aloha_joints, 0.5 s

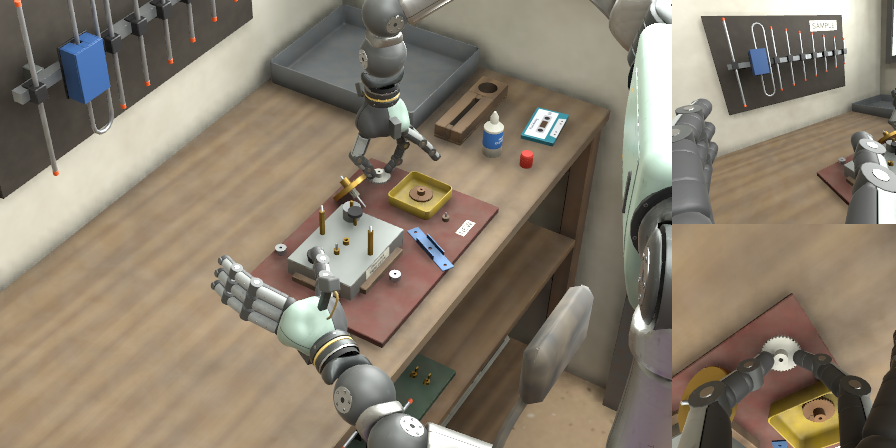R joints 103 60 -125 96 -65 4 -92, 504 -411 33, 0 0 -100, -80 -60 -1, 17, tips 0 -19 145, 23 98 133, 0 16 147, -23 99 132. L joints 0 9 5 114 -50 0 101, 577 71 224, 66 -74 14, -70 -67 -24, 126, tips 0 76 145, 23 -74 147, 0 -74 147, -23 -74 147. Torso joints 679. Base. Camera 278 1133 1249, 15 -74 -65, -98 -19 -1
[0.000, 0.156, 0.087, 1.992, -0.864, -0.007, 1.756, 1.00, 0.000, 0.076, 0.145, 0.023, -0.074, 0.147, 0.000, -0.074, 0.147, -0.023, -0.074, 0.147, 1.795, 1.042, -2.187, 1.680, -1.134, 0.067, -1.600, 0.14, 0.000, -0.019, 0.145, 0.023, 0.098, 0.133, 0.000, 0.016, 0.147, -0.023, 0.099, 0.132, 0.679, 0.000, 0.000, 0.000]

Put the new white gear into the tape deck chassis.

[0.000, 0.156, 0.087, 1.991, -0.864, -0.006, 1.756, 1.00, 0.000, 0.076, 0.145, 0.023, -0.074, 0.147, 0.000, -0.074, 0.147, -0.023, -0.074, 0.147, 1.894, 1.052, -2.112, 1.752, -1.282, 0.110, -1.410, 0.02, 0.000, -0.011, 0.142, 0.023, 0.088, 0.140, 0.000, 0.004, 0.142, -0.023, 0.087, 0.140, 0.679, 0.000, 0.000, 0.000]
